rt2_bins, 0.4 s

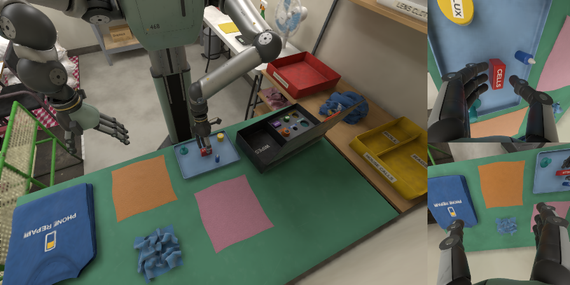R 515 -326 355, 0 0 -100, 0 100 0, 126, tips 0 -75 145, 23 74 147, 0 74 147, -23 74 147. L 443 28 54, 32 1 -95, 95 2 33, 38, tips 0 28 145, 23 -27 146, 0 -27 147, -23 -27 147. Base. Camera 955 -128 820, -55 21 -81, 35 94 0

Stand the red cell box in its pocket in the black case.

0 128 128 128 128 128 128 0 128 128 128 128 128 128 128 128 128 128 128 128 128 129 121 128 128 128 178 128 128 128 128 128 128 128 128 128 128 128 128 128 128 128
